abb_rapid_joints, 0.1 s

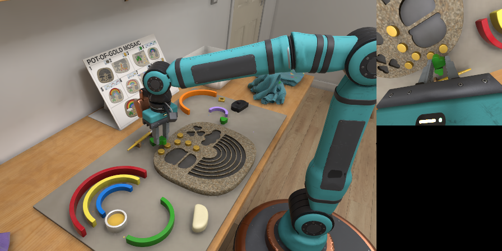R joints -39 -3 109 1 73 36, 495 354 75, 0 1 -100, -4 100 1, 29. Camera -124 783 645, 61 -55 -57, -65 -76 2
MoveAbsJ [-38.9,-2.6,109.4,0.7,72.7,36.3], vmax, fine, tool0;
g_MoveTo 29.2;

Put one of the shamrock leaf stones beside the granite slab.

MoveAbsJ [-34.0,-6.9,113.7,0.5,73.0,10.7], vmax, fine, tool0;
g_MoveTo 0.0;
